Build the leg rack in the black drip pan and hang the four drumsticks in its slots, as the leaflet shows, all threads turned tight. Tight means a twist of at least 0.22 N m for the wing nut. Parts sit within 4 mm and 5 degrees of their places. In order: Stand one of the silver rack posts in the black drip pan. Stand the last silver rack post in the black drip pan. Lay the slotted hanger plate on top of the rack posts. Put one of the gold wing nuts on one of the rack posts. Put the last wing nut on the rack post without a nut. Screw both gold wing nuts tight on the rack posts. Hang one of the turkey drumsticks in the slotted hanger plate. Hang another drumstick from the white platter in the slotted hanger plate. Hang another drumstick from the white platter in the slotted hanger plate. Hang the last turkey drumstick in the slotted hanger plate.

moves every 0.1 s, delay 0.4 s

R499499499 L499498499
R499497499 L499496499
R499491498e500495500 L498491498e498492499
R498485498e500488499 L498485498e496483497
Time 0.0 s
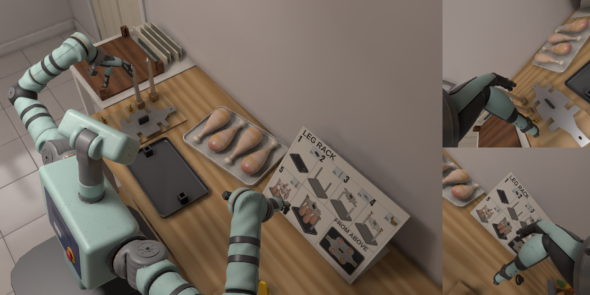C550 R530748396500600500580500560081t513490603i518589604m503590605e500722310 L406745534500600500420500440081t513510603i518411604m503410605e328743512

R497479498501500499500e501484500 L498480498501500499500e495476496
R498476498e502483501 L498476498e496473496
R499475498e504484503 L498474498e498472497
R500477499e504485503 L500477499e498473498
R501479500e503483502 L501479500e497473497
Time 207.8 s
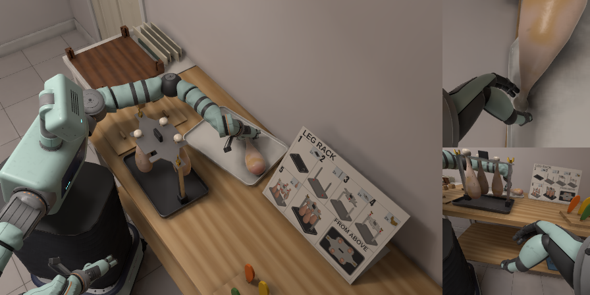C550 R406797386478580556593500537046t512510605i518568605m504569605e324777336 L522808521494592539401500484047t513490605i517431605m503431605e448765553

L498493510474500495500
L497494510474500495500
L497494510475500496500
L498494509474500496500
L498495509474500496500
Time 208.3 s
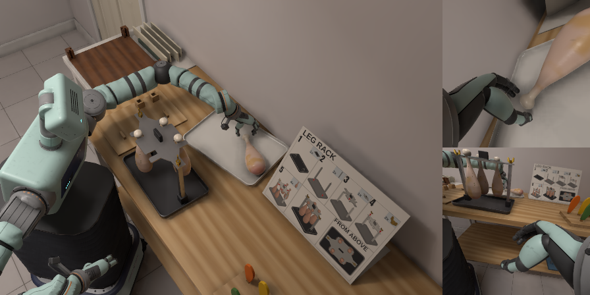C550 R406797386478580556593500537046t512510605i518568605m504569605e324777336 L522805525501600491401500485047t513490605i517431605m503431605e438764570

L498495509474500496500
L498495509476500496500
L498496507481500496500
L498497505486499497500
hold
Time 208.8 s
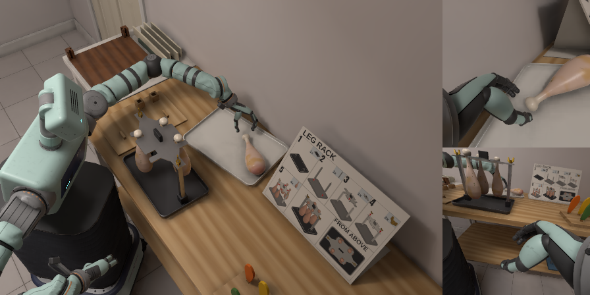C550 R406797386478580556593500537046t512510605i518568605m504569605e324777336 L521802528508584446401499485047t513490605i517431605m503431605e427766580

L499498500498500500500
hold
hold
L498502497
L498505494500498499500
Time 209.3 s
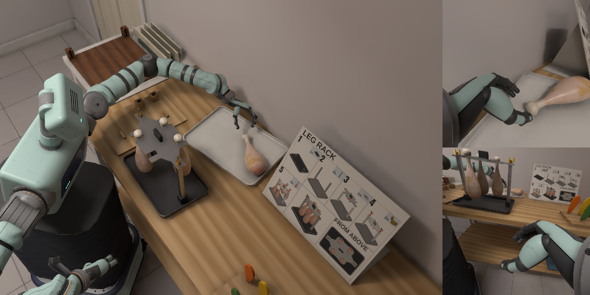C550 R406797386478580556593500537046t512510605i518568605m504569605e324777336 L521801530511570429401500484047t513490605i517431605m503431605e423769583

L499508492500497499500
L499510489500497500500
L500511488
L501509490
L500507492
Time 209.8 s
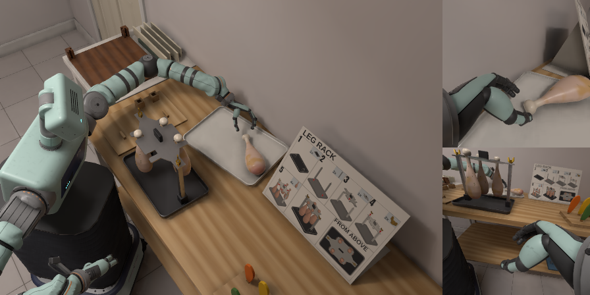C550 R406797386478580556593500537046t512510605i518568605m504569605e324777336 L521803528513569429402500482047t513490605i517431605m503431605e424770583

L500504495
hold
L499499499
Lt500497500i500503500m500503500
Lt500495500i500505500m500505500
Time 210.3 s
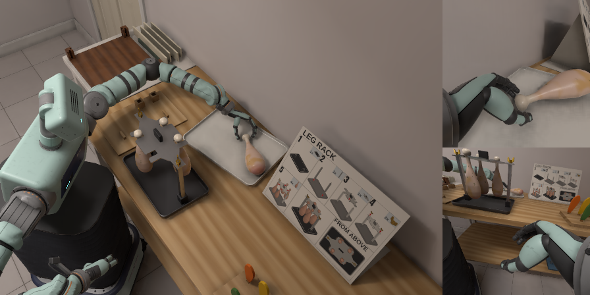C550 R406797386478580556593500537046t512510605i518568605m504569605e324777336 L522809522514570430402500481046t513490605i517431605m503431605e426772581

hold
Lt500495500i500505500m500505500
Lt500496500i500505500m500505500
Lt499496500i500505500m500505500
Lt499496500i500505500m500505500
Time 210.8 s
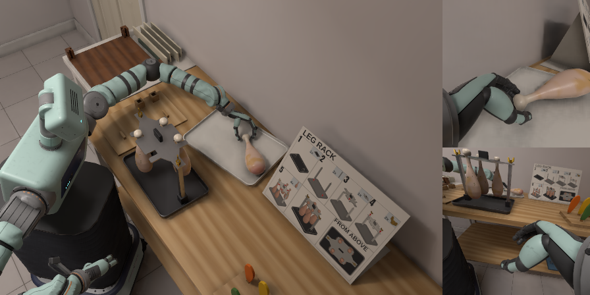C550 R406797386478580556593500537046t512510605i518568605m504569605e324777336 L522809522514570430402500480038t513486605i517436605m503435605e426772581

Lt500496500i500505500m500505500
Lt500495500i500505500m500505500
Lt500500499i501500500m500505500
Lt500498500i500502500m500501500
Lt501489498i500507498m500502499
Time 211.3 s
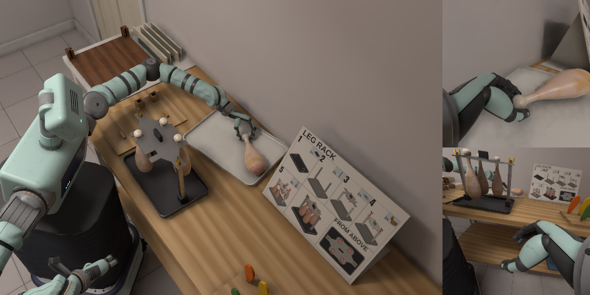C550 R406797386478580556593500537046t512510605i518568605m504569605e324777336 L522809522514570430402500480027t513482605i517442605m503442605e426772581

Lt502479494i499513496m500505497
Lt503474492i499515495m500507497
Lt503476492m500508497
Lt503477492i499516495m500509497
hold
hold
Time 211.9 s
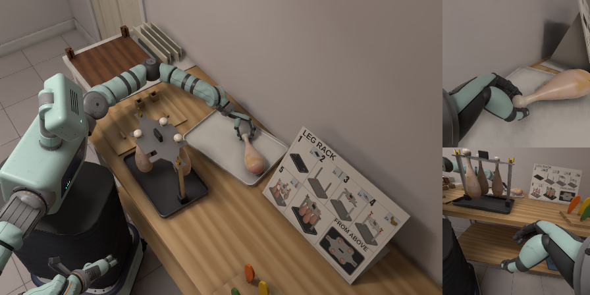C550 R406797386478580556593500537046t512510605i518568605m504569605e324777336 L522809522514570430402500481022t512479604i518445605m503444605e426772581

hold
L499495500502499500500
L500490499505499501500
L500482496510500502500
L500475494514500503500
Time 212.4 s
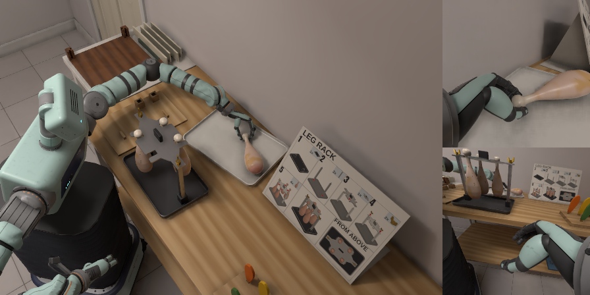C550 R406797386478580556593500537046t512510605i518568605m504569605e324777336 L522809522514570430402500481020t512478604i517445605m503444605e426772581

L501468492519499504500
L502464490522499505500
L503463488522500505500
L503463485522500505500
L504465483522502504500
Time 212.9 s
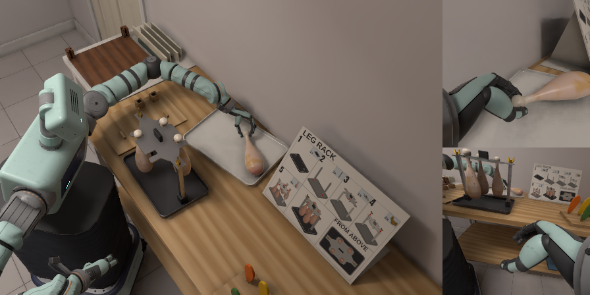C550 R406797386478580556593500537046t512510605i518568605m504569605e324777336 L522801521512581443402500480020t511478604i517445605m503444605e430765578

L507468483521506503500
L510473483519510502500
L513477484517514501500
L513480484516516500500
L510482483516517499500
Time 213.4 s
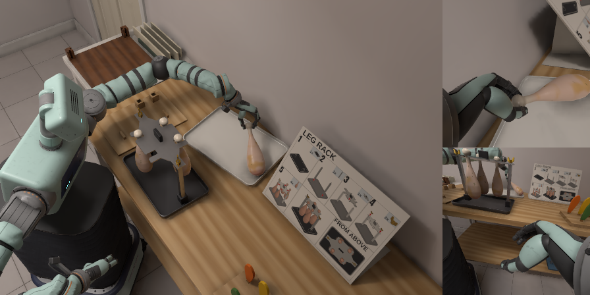C550 R406797386478580556593500537046t512510605i518568605m504569605e324777336 L524783514504598481402500482020t512478604i517445605m503444605e443756561

L507483481516517498500
L505485480516517497500
L502487480515517496500
L499488480515517495500e503494485
L495490480514518494500
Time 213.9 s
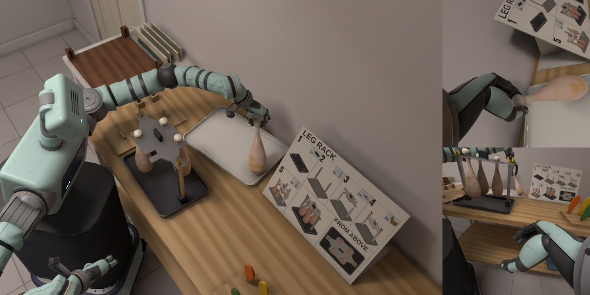C550 R406797386478580556593500537046t512510605i518568605m504569605e324777336 L531772505502599513401501511020t513478604i517445605m503445605e450751544

L491492481514518493500
L489492482513516493500t500478493i500516494
L489490484511515493500
L491483488508511495500
L494475493505507497500
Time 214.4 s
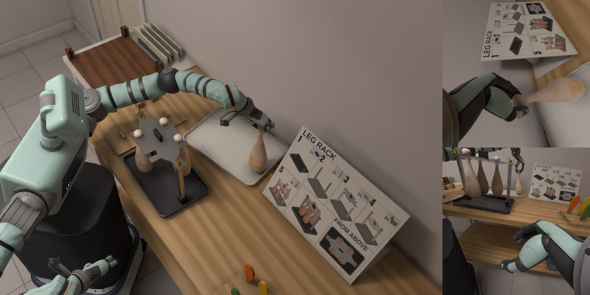C550 R406797386478580556593500536046t512510605i518568605m504569605e324778336 L532767495520590538410501543020t514478604i517445605m503445604e452748538

L496471497
L498472500501501500500
L498479501
L498488501
L499494501
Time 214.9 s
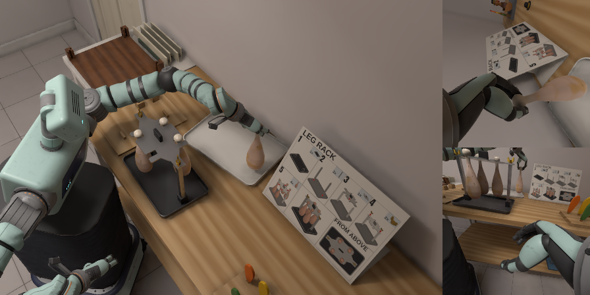C550 R406797386478580556593500537046t512510605i518568605m504569605e324778336 L529758488537580547421501562020t513478604i517446605m503445605e451745537

hold
hold
L498497501
hold
hold
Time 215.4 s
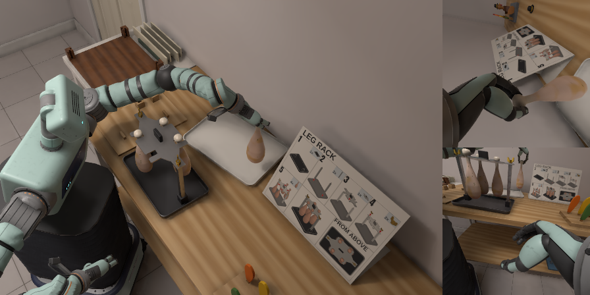C550 R406797386478580556593500537046t512510605i518568605m504569605e324778336 L529751488537580547421500562020t513478604i517446605m503445605e451742534

L498498501
L498498502
hold
hold
Lt500478492
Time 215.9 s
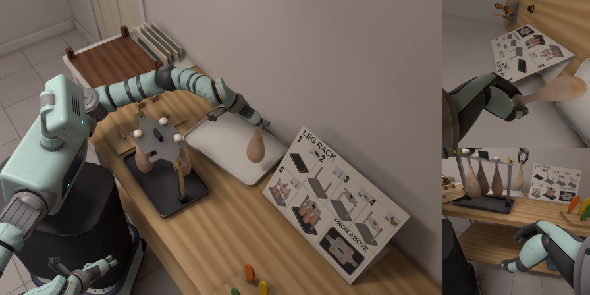C550 R406797386478580556593500537046t512510605i518568605m504569605e324778336 L529751488537580547421500562020t513478604i517446605m503445605e451742534

hold
R498497501 L497495501
R498492501e501491499 L497489501e497492497
R498485501500500499500e501483499 L496483502499500499500e494484497
R497480501e500476499 L495477501e492478495
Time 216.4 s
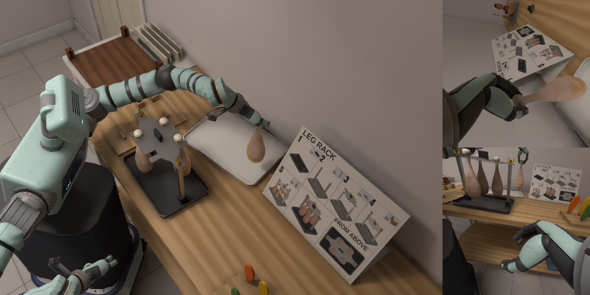C550 R406797386478580556593500537046t512510605i518568605m504569605e324778336 L529751488537580547421500562020t512478604i517446605m503445605e451742535

R496477501e501470498 L495475501500500499500e492475492
R498474501e502469498 L498473501e492475490
R500472501e503469498 L500471501e492474488
R500473501e502469498 L499473501e492474489
R499478501e501472499 L498478501e493477491
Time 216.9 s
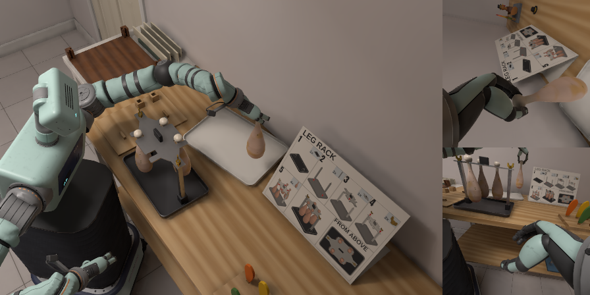C550 R405790386479580556593499537046t512510605i518568605m504569605e323768336 L527743488538580547421501562020t512478604i517446605m503445605e447732534

R498480501e501474499 L498480501e493479491
R499480501e501475499 L498480500e493480491
R499479500e502475499 L499479501e493480490
R499481500e501478499 L499481501e494482490
R499484501e502482500 L498483501e495485491
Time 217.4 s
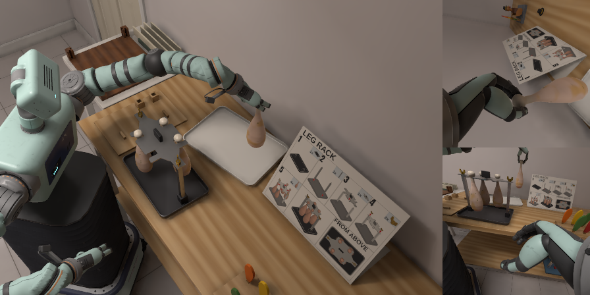C550 R405777386479580556593499537046t512510605i518568605m504569605e323753335 L528730488538580547421501562020t512478604i518446605m503445605e443718529

R499481501e502478500 L498481501e494481490
R498477501e501473500 L498477501e492477488
R498478501e501473500 L498478501e493477487
R499477501e502474500 L499478502e492477486
R499477501e502475500 L499478501e492476484
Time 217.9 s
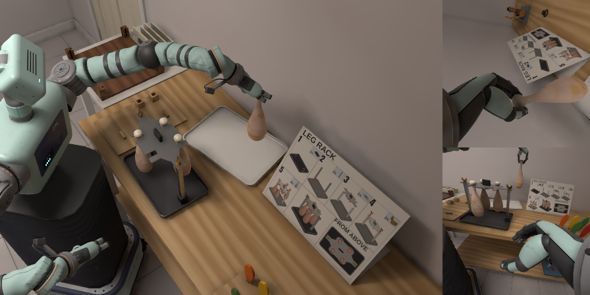C550 R405767386479580556593499537046t512510605i518568605m504569605e323741335 L528720488538580547421501562020t512478604i518446605m503445605e439708525

R499478501e502476500 L499479501e493476484
R499482501e502481500 L499482501e494481486
R499483501e502484501 L498483501e494483485
R499484501e502487501 L498485501e495484485
R499489501e503491501 L498489502500500500500e496490487
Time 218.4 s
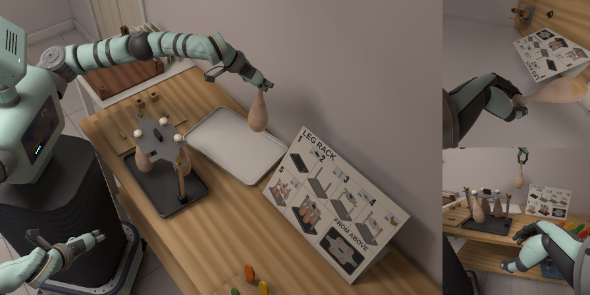C550 R405755386479580556593499537046t512510605i518568605m504569605e322726335 L528709488538580547421501562020t512478604i518446605m503445605e435694519

R499493501e502491501 L498493501e497491491
Re502496501
R498499501500500501500
R499498501
L498497502
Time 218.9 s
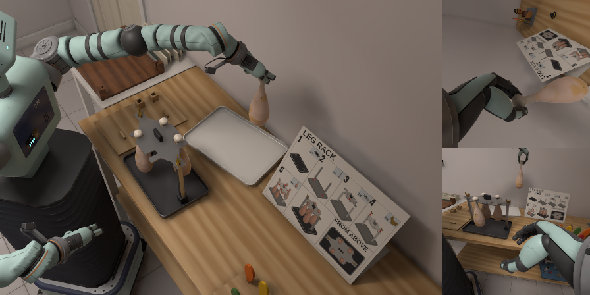C550 R406748386479580556593499537046t512510605i518568605m504569605e323720335 L529702488538580547421501562020t512478604i518446605m503445605e432687514

hold
L496497500
L492499497500502500500
L488502493500505500500
L482507487499509500500e506511526
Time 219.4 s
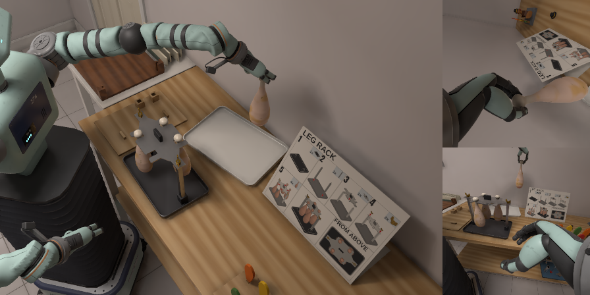C550 R406748386478580556593500537046t512510605i518568605m504569605e323720336 L529703488538580547421501562020t512478604i518446605m503445605e432686514

L476512481499512501500
L470515475499515501500
L467517471500517500500
R498498501 L466518469500517500500
L467518469499517501500
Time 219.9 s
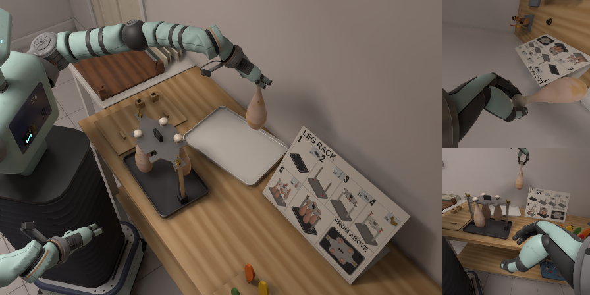C550 R406748386478580556593500537046t512510605i518568605m504569605e323720335 L524706482542580543428501569020t512478604i518446605m503445605e434690525

L468518470499517501500
L468518470499518501500
L468518470499518501500
L467519470500518500500
L467518469500517500500
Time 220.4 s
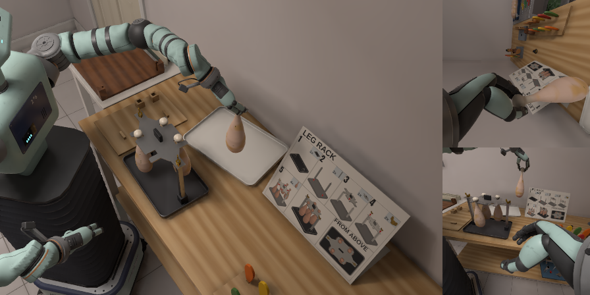C550 R406748386478580556593500537046t512510605i518568605m504569605e323720335 L507717465554580528453500588020t512478604i518446605m503445605e435698534

L468518470500517501500e502511492
L468518471499518501500e501512494
L468518473499518500500
L466517478500517500500t502478493
L464517484500517501500
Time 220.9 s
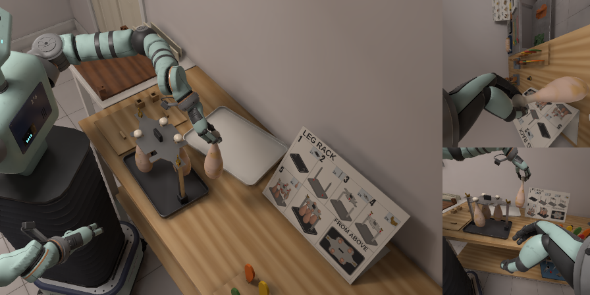C550 R406748386478580556593500537046t512510605i518568605m504569605e323720335 L490728448560580510484500599020t512478604i518446605m503445605e435705533

L462516490499517501500
L459515496499517500500
L457515504500517500500
L456515509500517501500
L456514512500517501500
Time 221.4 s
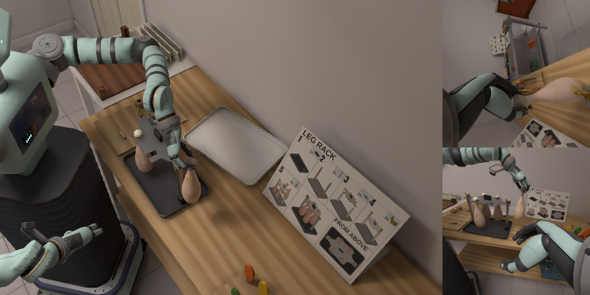C550 R406748386478580556593500537046t512510605i518568605m504569605e323719335 L471740434559580489517500599020t512478604i518446605m503445605e435713533

L458512514500515500500
L462510518500512500500
L468507522501508501500
L474504526501504501500
L478502528
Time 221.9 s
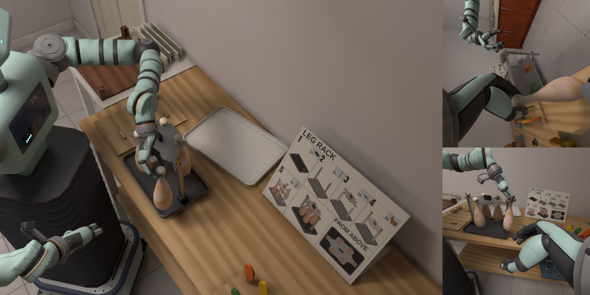C550 R406748386478580556593500537046t512510605i518568605m504569605e323719335 L448749436553580471547501588020t512478604i518446605m503445605e433720542

L484501527
L491501523
L497500518
L501500513
L502499508
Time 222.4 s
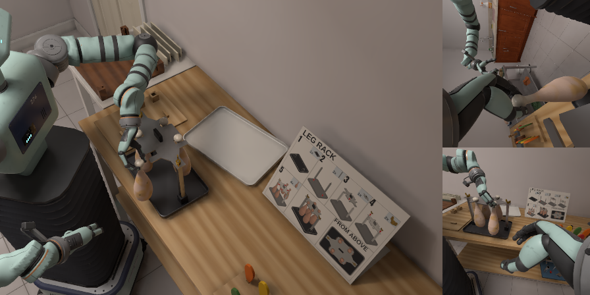C550 R406748386478580556593500537046t512510605i518568605m504569605e323720335 L433753449550580466556501583020t512478604i518446605m503445605e429722556

L501499505
hold
hold
L499498501
L500499502
